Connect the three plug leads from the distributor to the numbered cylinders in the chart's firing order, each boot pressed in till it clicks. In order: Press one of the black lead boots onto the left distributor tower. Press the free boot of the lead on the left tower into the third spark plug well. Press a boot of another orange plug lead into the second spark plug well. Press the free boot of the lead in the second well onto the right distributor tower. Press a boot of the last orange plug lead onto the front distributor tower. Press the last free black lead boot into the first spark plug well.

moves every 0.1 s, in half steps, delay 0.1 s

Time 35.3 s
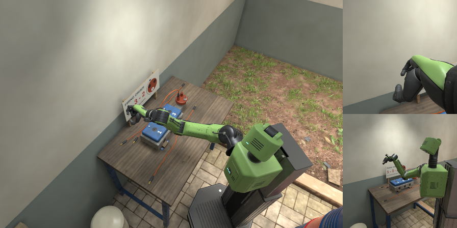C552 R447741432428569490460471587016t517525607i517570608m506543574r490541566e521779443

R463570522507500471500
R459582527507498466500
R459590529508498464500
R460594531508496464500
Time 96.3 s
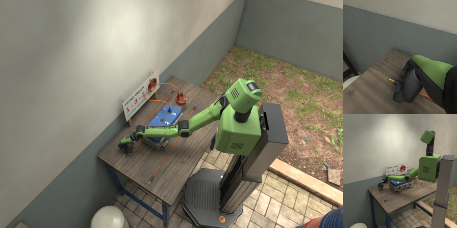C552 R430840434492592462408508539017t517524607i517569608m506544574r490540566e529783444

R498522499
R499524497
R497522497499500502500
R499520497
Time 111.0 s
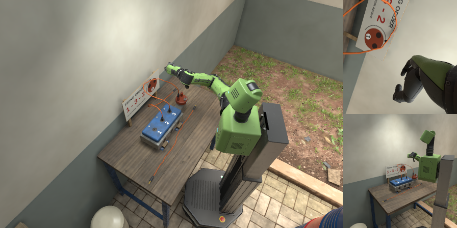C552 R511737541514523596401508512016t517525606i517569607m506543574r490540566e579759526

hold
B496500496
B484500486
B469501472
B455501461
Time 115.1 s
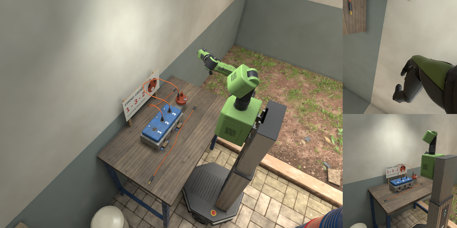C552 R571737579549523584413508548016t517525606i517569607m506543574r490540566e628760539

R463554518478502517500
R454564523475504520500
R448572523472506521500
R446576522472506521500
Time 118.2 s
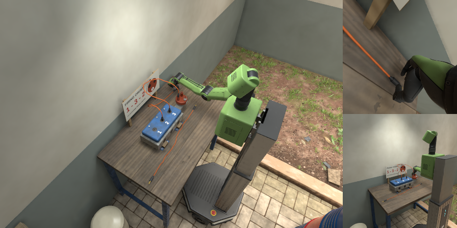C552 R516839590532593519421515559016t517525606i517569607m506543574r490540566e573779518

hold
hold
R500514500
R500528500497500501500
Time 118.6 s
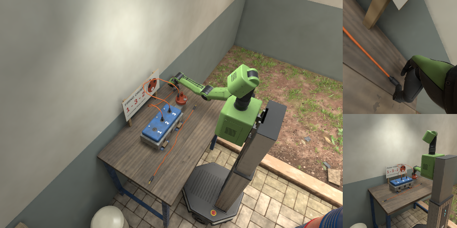C552 R517839590532593519421515560016t517525606i517569607m506543574r490540566e573779518

R503532499
R503526499
R502518501
R502512501
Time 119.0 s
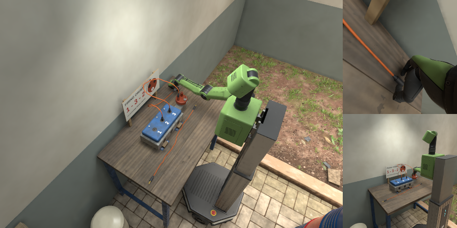C552 R517845590532593518421515559016t517525606i517569607m506543574r490540566e572777518

hold
Ri500500501
Rt500504500i500497501
Rt500505500i500496501
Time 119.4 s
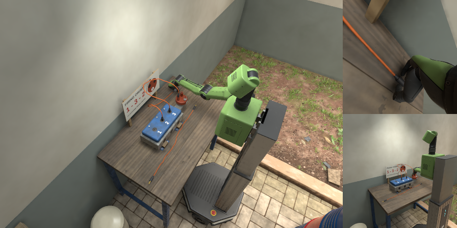C552 R517846591531593518421514559015t517526606i517568607m506543574r490540566e571777519

Ri500496501
Ri500495500
Rt500502500i500495500
Ri500495500
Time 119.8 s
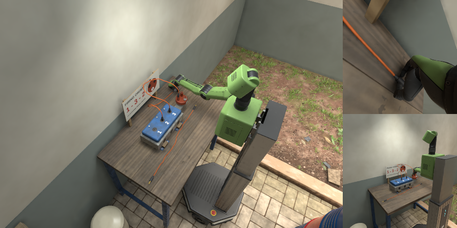C552 R517846591531593518421514559007t517530606i518563607m506543574r490540566e571777519

R503504499t500502500i500495500
Rt500503500i500496501
Rt501500500i500500501
Rt501508496i501493496m500500499r500500499
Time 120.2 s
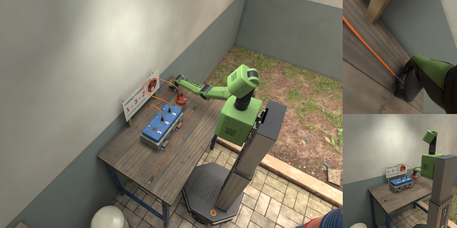C552 R517846591531593518421514559004t517532607i518559608m506543574r490540566e571777519

Rt502517490i503484489m500500497r500500497
Rt503523486i505479485
Rm500500497r500500497
Rt503523486i504477485m500500497r500500497
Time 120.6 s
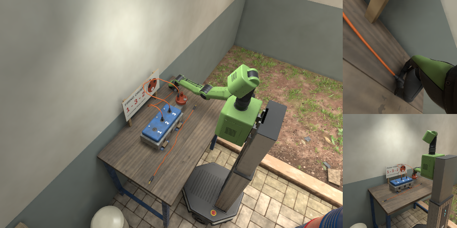C552 R517846590531593518421515559002t518534606i519559607m506543571r490540563e571777519

Rm500500497
Rt503523485i505477484m500500497r500500497
hold
R502500501m500500497r500501497
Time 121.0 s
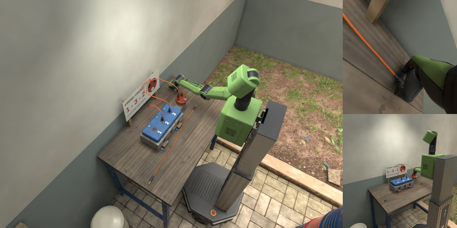C552 R517846590531593518421515559002t518533607i518559608m506543567r490541559e571777519

R501476498500504500500
R500448500501508503500
R500426500503516510500t501520487i504480486m500501498r500501498
R502422501504522517500t500516490i503484489m500501498
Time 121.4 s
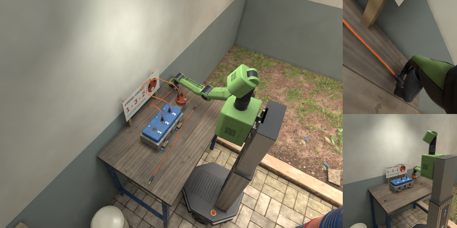C552 R517837590529594517424512564002t519534607i519559608m506544564r490542557e575780518

R502428501504526523500t500511493i503487492m500501498
R502436501505528526500t500514492i502485491m500501499r500501499
R503444499504526527500t501517490i503483488
R504446500505524530500t501516491i503484489
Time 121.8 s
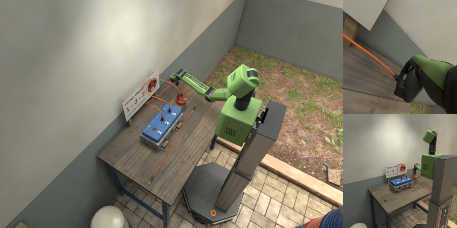C552 R516823590515598517437496578002t517534606i520558608m506545562r490543555e582784518

R504450500505522530500t501513493i501486491
R505450498505522532500t501510495i501489493
R505452498505520532500t502510495
R504454495505520532500r500500501
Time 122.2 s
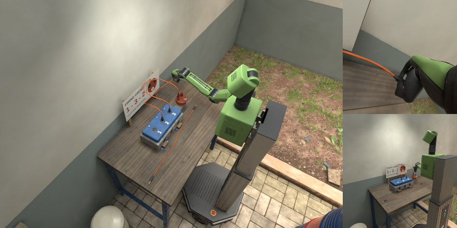C552 R517812590495598520453480586003t517534606i518559608m506545562r490543555e590787518

R504454495504518534500
R505454493503516536500
R507454494503514536500
R507454492501514535500
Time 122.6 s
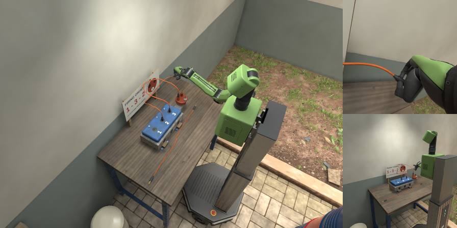C552 R517802589473593524470468590003t517534606i518558608m506545562r490543556e598788519

R509454488501512537500
R510456487501510537500
R513458484499508536500
R514460482496508537500
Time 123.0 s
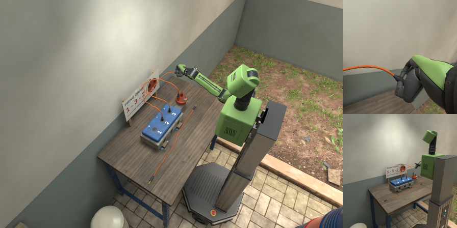C552 R518792587451583528487462592003t517534606i518558608m506545562r490543556e608788520

R518464477494506538500
R521472469492504538500
R527486459488502536500
R531502450482500534500
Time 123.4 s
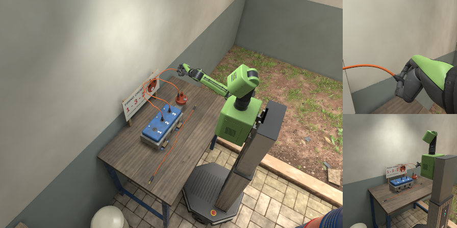C552 R522786580431568525500466594003t517534606i518558608m506545562r490543556e621787521

R531512443479496532500
R529518438478492530500
R522520438478486528500t502511495i503487492
R513516439479482526500
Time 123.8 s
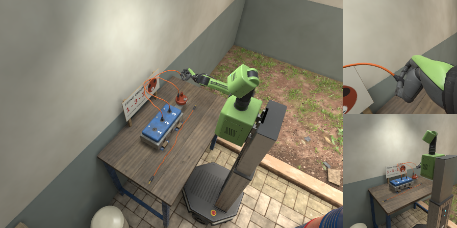C552 R527788567417554511501481598003t517534606i518558608m506545562r490543556e638782520

R505510444480478524500i503488492
R500506451482476525500t501510496
R497502454484474524500
R496504455487472523500i497489493
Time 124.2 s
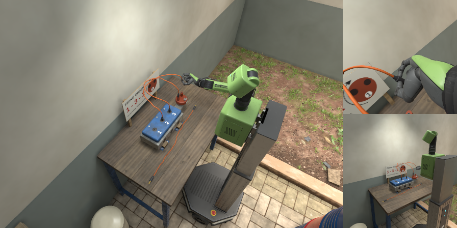C552 R527789556408538490486493599002t516534606i525557607m506545562r490543556e646777520

R497510458487474523500
R499518463487478523500t503511495i497488492
R501534477492490514500t503510495i500489493
R500546489498500506500
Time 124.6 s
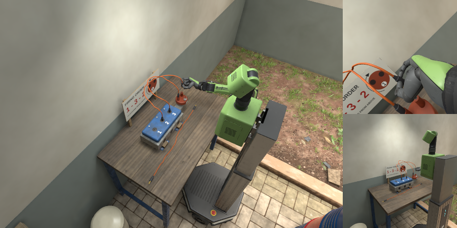C552 R526792548406523474473498596002t517534606i523558608m506545562r490543556e648780515

R499534497t503510495i497489492
R500512500500502500500i501489493
hold
hold
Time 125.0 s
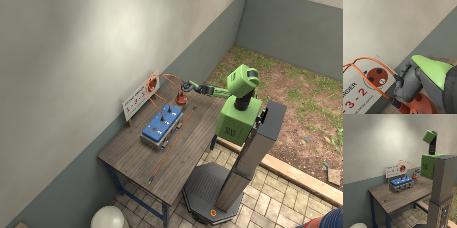C552 R526796547406523476474498597003t519533606i519558608m506545562r490543556e647784512

hold
hold
hold
hold
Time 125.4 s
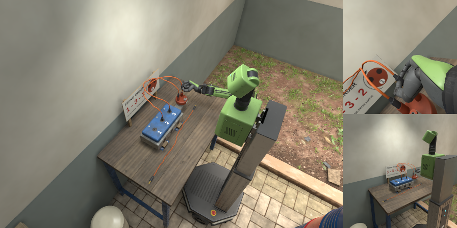C552 R526796547406523476474498597003t519533606i519558608m506545562r490543556e647784512

hold
hold
hold
hold
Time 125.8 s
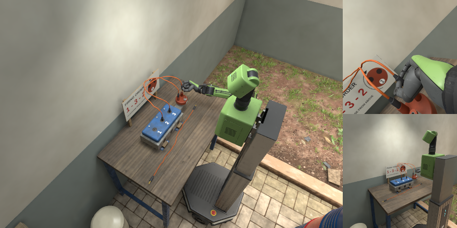C552 R526796547406523476474498597003t519533606i519558608m506545562r490543556e647784512

hold
hold
R498500499
R496506500500502500500
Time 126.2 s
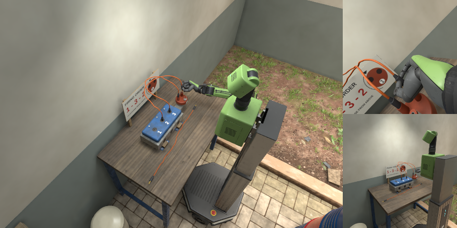C552 R526796547406523476474498597003t519533606i519558608m506545562r490543556e647784512

R492512499500504500500
R494514500500504500500
R496512500
R500510500
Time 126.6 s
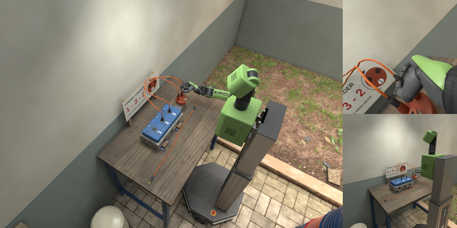C552 R525799548405523478477497597003t519533606i519558608m506545562r490543556e645787509

R500510500t500510496
R500510500500500500500
R500508500
R501508498
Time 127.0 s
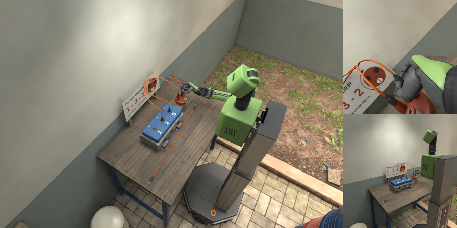C552 R525801548405522478477497597003t519533606i519558608m506545562r490543556e645789507

R503508499
R504506500
R506508500500498500500t500513494i502486491
R504510500t501515492i503484489
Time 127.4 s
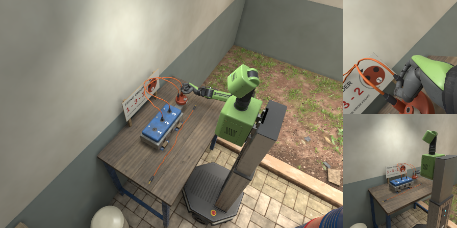C552 R526802547405522477476497597003t519533606i520558608m506545562r490543556e645788507

R502510501t501517491i503482488
R502508501t501520489i503480485
Rt502522487i505479483
Rt502523486i505478482
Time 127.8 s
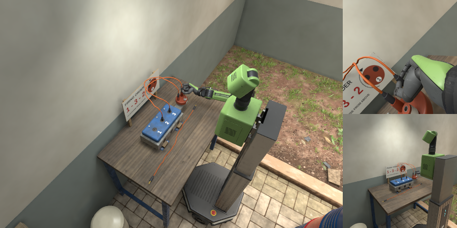C552 R526803547405522477476497597003t519534606i519558608m506545562r490543556e645789507

hold
hold
R500506500501498503500
R500508500502496505500
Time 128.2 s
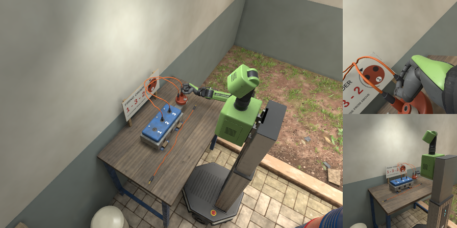C552 R526803547405521477475496597003t519534606i519558608m506545562r490543556e645789507

R501514498503498503500
R499516497
R499520497500502500500
R498520499
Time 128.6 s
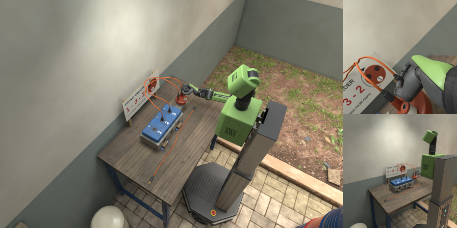C552 R526804547405519476475494597002t520535606i519559608m506545562r490543556e644790505

R500522500t501521488
R502522501t501522486i504478485
R504522501
R506520500
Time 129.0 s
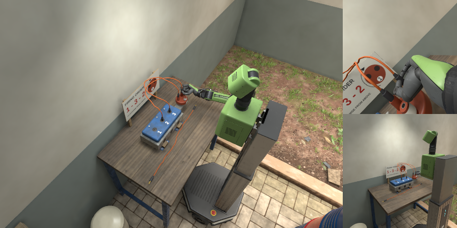C552 R526805547405519476475493596002t520535605i519559608m506545562r490543556e644791504

hold
hold
hold
R500506500
R500502500500500500500
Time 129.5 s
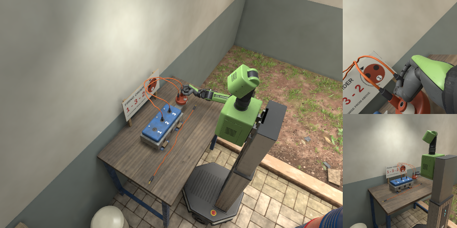C552 R526806547405520476474494596002t520535606i519559608m506545562r490543556e644791504

R500498500
R500496500i505477483
R500494500t501520487i504479485
Rt501516490i504482488m500500499r500501499
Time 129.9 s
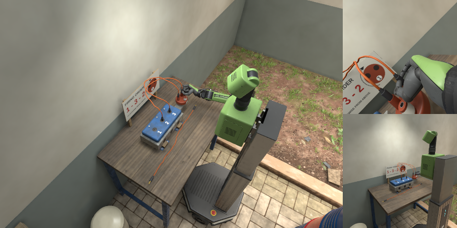C552 R526805547405520476474494596002t519535606i518559608m506545562r490543556e644790505

Rt501514491i503484490
Rt501517490i504482488
Rt501514492i503485491
R500498500t500505497i500495497
R500500500t500499500i500501500
Rt500498500i500502500
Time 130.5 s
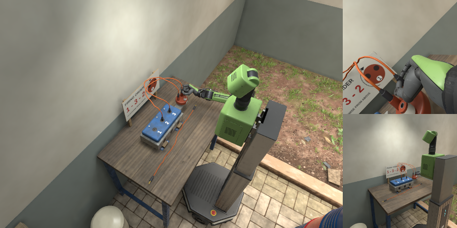C552 R526805547405519476474494596003t519534606i518559608m506545561r490544555e644790505

Rt500497500i499503500
Rt500496501i499504500
Rt499491500i499509499m500499505r500498504
Rt499493500i499507499m500500507r500499505
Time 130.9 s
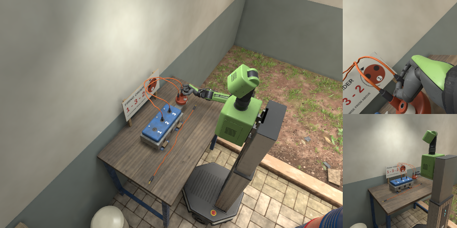C552 R526805547405519476474494596009t518530607i518564608m506545562r490544555e644790505

Rt499497500m500501507r500497507
R501502498m500500506r500498507
Rm500499505
Rm500499504
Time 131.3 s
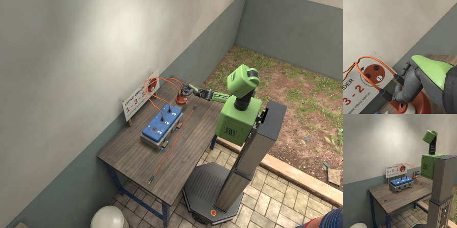C552 R526805547405520476474494596017t517525607i517570607m506545571r490541564e644790505

Rr500500501
Rr500500501
hold
R512496503500496500500
R531490510499486502500
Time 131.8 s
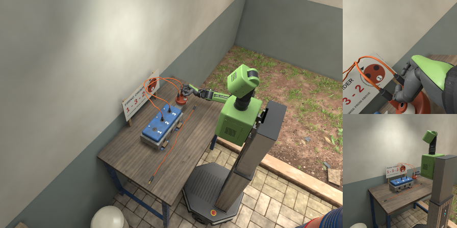C552 R526805547405519476474494596017t517525607i517570607m506544574r490541566e645789506

R548486515501476498500
R556486516503470493500
R551492513510472487500
R539508511519482479500
